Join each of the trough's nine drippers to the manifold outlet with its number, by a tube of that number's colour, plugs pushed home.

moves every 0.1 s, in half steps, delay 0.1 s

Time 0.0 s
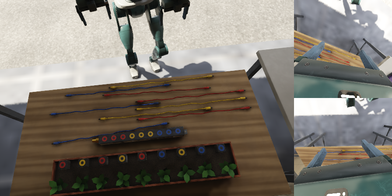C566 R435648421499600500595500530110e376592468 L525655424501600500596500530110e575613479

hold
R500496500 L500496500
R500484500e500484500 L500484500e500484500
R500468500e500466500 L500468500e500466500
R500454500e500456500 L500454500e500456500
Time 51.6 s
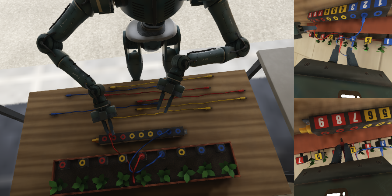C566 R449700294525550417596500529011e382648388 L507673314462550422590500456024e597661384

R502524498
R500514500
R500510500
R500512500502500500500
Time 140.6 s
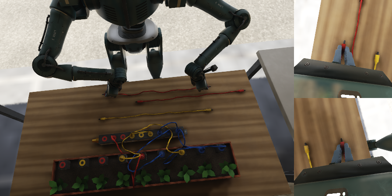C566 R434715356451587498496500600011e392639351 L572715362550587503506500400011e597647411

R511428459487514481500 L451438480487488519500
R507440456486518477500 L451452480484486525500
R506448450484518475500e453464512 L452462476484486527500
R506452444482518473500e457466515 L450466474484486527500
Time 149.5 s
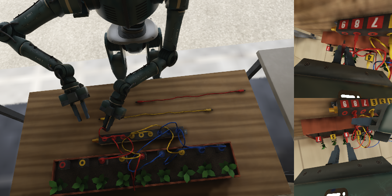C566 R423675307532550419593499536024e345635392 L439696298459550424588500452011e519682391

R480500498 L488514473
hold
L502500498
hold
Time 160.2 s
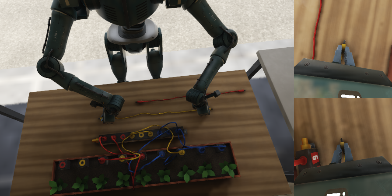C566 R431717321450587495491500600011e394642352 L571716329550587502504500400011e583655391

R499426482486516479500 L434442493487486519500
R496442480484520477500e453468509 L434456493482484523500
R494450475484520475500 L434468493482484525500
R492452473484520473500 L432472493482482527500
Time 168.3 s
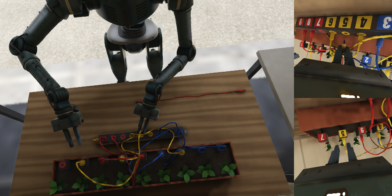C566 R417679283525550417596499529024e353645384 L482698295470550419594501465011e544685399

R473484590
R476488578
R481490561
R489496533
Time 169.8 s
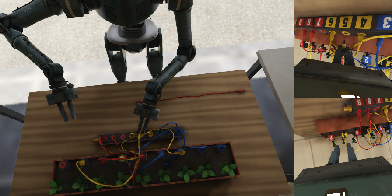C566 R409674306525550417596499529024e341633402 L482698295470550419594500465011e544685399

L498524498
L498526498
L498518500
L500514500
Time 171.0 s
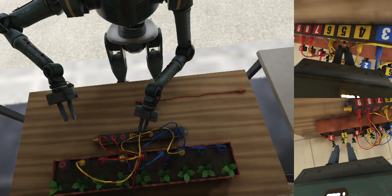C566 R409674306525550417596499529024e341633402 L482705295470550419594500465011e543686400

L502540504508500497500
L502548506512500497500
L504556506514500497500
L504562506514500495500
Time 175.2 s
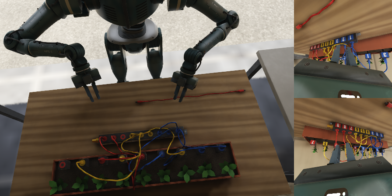C566 R437673329523574437582520553019e353643383 L531691334474575439582483445019e595656424

R584524526520480526500e601522413 L606504532520518475500
R582524526518480527500e606518424 L606506532520518473500
R578526524518480527500e607514436 L602508530520516473500
R577528522518480525500e604506448 L598510527520516475500
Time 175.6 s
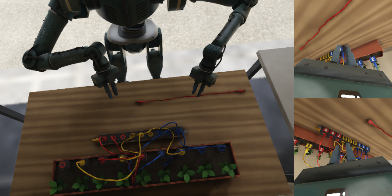C566 R456678335515586451568527568019e375650364 L554692341483587454570477432019e604633429

R575530520518480525500e600496455 L594512525520518475500
R571530519518480525500e594474457 L593510523520518473500
R563530517518480525500e587460460 L585512520520516475500
R559530514518480525500e587462468 L583512520520516473500
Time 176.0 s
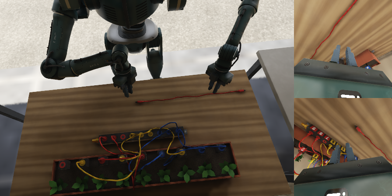C566 R472684340503594465551528581019e397648354 L575695346496595468555476420019e606622431

R551530514518480525500e582464478 L575514518520518473500
R545530511518480525500e579468486 L569514515520518473500
R539532509518480525500e577480496 L563516515520516475500
R533532509518480525500e574480500 L559516512518516475500
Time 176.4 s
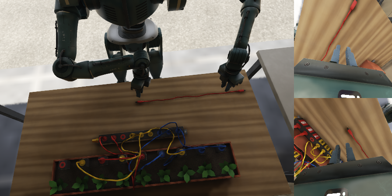C566 R483691343488597478532525592019e415640348 L592698350511598483540480411019e606625430

R525530508518480525500e568486505 L553514512518516473500
R519530507518480525500e565496511 L547516512520516473500
R514530507518480525500 L542516507520518473500
R508530505518480525500 L538518507518518473500
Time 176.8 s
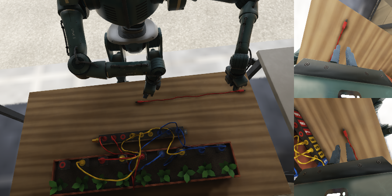C566 R489698345471595488513516598019e431637349 L604701353529596494525487404019e605631427

R502530504518480525500 L534520507518516475500
R496534504516480525500 L530522506518516475500
R488542501511486517500 L530532504513512483500
R482546499505494508500 L528540504507506490500
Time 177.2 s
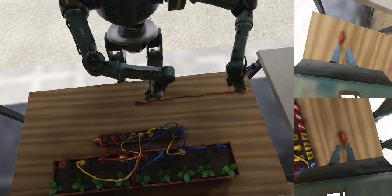C566 R490705345454588495496503600019e442640354 L612705354546589502510497401019e603638424

R486530497502498504500 L518526503
R496510500
hold
L500500500
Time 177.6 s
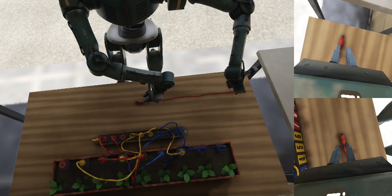C566 R487712345450586496493500600019e443643355 L615711355550586504508500400019e602641423

hold
hold
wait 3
R486510499 L514512505
R472522498 L525524510500498500500
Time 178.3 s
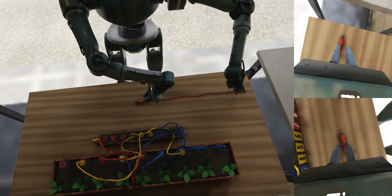C566 R487712345450587496493501600019e443643355 L616711355550587504508500400019e602641423

R468532500 L527532510
R474534500502502500500 L521534508500498500500
R482532501 L516530505
R490524499 L508524503
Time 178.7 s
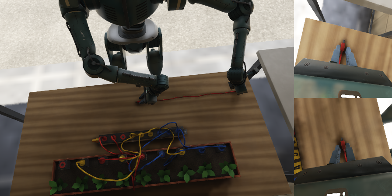C566 R481719345450587497493500600019e438646355 L621718357550586505509500400019e601642424

R496518500 L504518500
R498514500 L502514500
hold
hold
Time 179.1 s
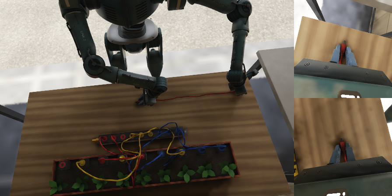C566 R480722345450586497493500600019e438648355 L622721357550586505509500400019e600644423

R500504500500500500481 L500504500500500500481
R500502500
hold
R498500498 L500502502
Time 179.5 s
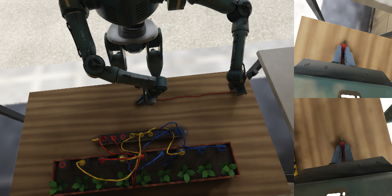C566 R480722345450586497493500600011e438648355 L622721357550586504509499400011e600644423

hold
R500498498 L498500502
R500480498 L490482501
R500458496 L478462496
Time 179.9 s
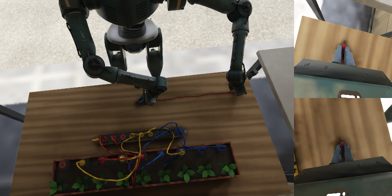C566 R480721345450586497493500600011e438648355 L622721357550586504509500400011e601644424

R489440487496502496500e472462476 L451444488498498504500
R474432476493506491500e450446466 L425442482495494510500
R462434469489512485500e435434463 L409446477491490515500
R456446469488518479500 L402458475486488521500
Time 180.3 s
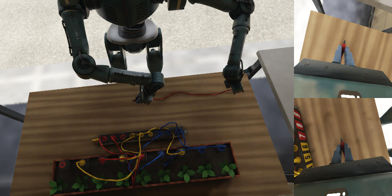C566 R476708341454589494497504600011e431640350 L609709354546589503512497401011e602641424

R453452464486520477500 L398468474484486523500
R449456462484518479500 L396472472484486523500
R447460460486516479500 L396476472484488521500
R443464458486516479500 L394480472484488521500
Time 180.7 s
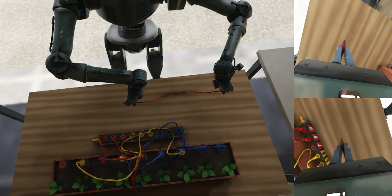C566 R466697333468594489512515598011e412631346 L587702348531595496523489403011e600644420

R441466457485516481500 L394482470486488521500
R441468457485516481500 L392484470487488519500
R441470455485516481500 L394488468487488519500
R441472455487516481500 L394490468487488519500
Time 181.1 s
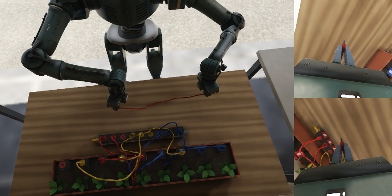C566 R453690324482597482527523594011e392627348 L563698342517598488534483408011e595653413

R439474455487514481500 L394490468487488519500
R439476455485514481500 L394490466486488521500
R441478453485516481500 L396492466486488521500
R441478451485516481500 L394494466485488519500
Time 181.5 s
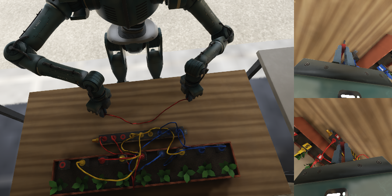C566 R440684314493596473541527587011e375625355 L540695335504598479545480413011e585663404

R439478451483516481500 L394494464485488519500
R439480451484516479500 L396494464484488521500
R442482449484518479500 L395496462484488523500
R442482447484518477500 L395498460484488523500
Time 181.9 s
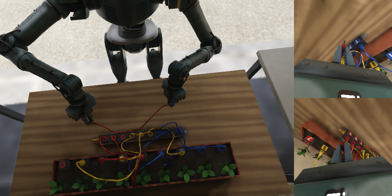C566 R427680303504592462556529578011e363624364 L517694327492594468556478420011e572671396

R442484445482518477500 L397500458482486525500
R444486446482520475500 L399500458482486525500
R448488448482520475500 L405500461482486525500
R452488446480520474500 L409502459480484527500
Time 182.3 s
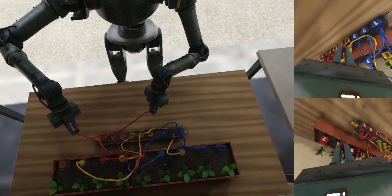C566 R414676291514585449572527564011e355625372 L494694318479587455568480429011e557677391

R458492449482520475500 L417504460480484525500
R464492451482520475500 L427504462482484525500
R469494454480520474500 L437504463482484525500
R473496456480520474500 L443506464480484527500
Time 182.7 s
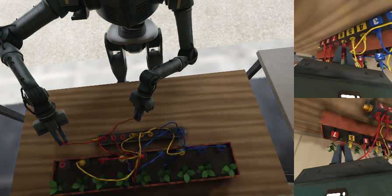C566 R405674280521573435585519549011e352627377 L476694310470575441579485441011e544681391

R479500460482520475500 L450506466480486525500
R485500461482520475500 L458506467482486525500
R491502461482520475500 L465506465482484525500
R493504461482520477500e510524495 L470510466482484525500
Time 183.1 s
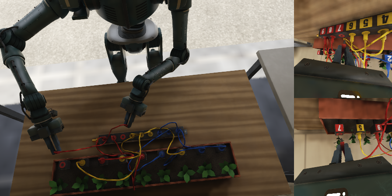C566 R401674271523559423594508534011e352631379 L466695302464559428587494452011e535685394

R499512458487514483500e519522483 L471514462487490517500
R505516456493508491500e526518474 L475518460493496508500
R504512470e520512479 L484512473
L495504492
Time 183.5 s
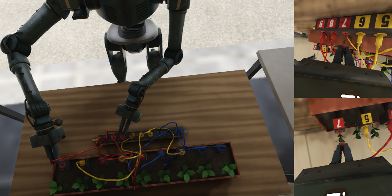C566 R401677262521550416597500525011e356636375 L459698294463549421591500458011e527686395

hold
hold
hold
hold
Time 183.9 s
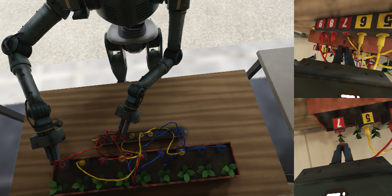C566 R401677262521550416597500524011e357637374 L459698293463549421591500458011e526685395

R502514496
R503526492
R502526494
R500516498
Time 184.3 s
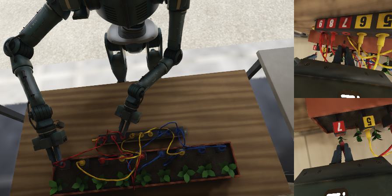C566 R402681261521550416597500524011e358638373 L459698293463550421591500458011e526685395

R500512502 L500500500
R500512502
R500512500502500500500
R500510500
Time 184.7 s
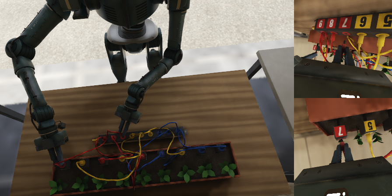C566 R402683261521550416597500524011e358640373 L459699293463550421591500458011e526685395

hold
hold
hold
R500518500504500500500
R500530502506500500500
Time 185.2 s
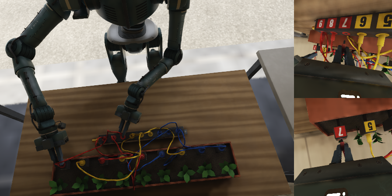C566 R402683261521550416597500524011e359640373 L459698294463549421591500458011e526685395

R500540504510500503500
R500548504512500503500
R500554506512500503500
R498560506512500503500
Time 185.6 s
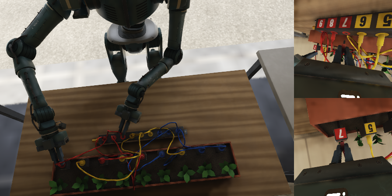C566 R402685261521551417597500525011e359640373 L459698294463549421591500458011e526685395

R500554506
R498554506514500503500
R500552506
R500546504512500503500
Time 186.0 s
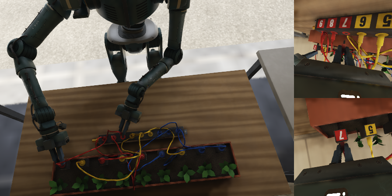C566 R402686261522551417597499525011e360641373 L459698294463549421591500458011e526685395

R500534502508500503500
R500518500504500500500
R500508500500500500500
R500498498498500500500
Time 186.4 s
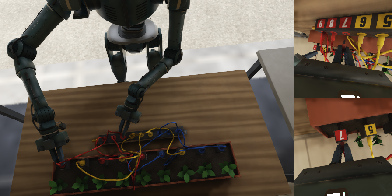C566 R402686261522551417597499525011e359641373 L459699294463549421591500458011e526685395

R500496498
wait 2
R500498498500500500513
R500500498
hold
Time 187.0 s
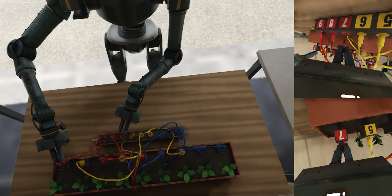C566 R402686261522550416597499525013e359641373 L459698293463550421591500458011e526685395

R500504504
R494492524
R488480547
R480474573
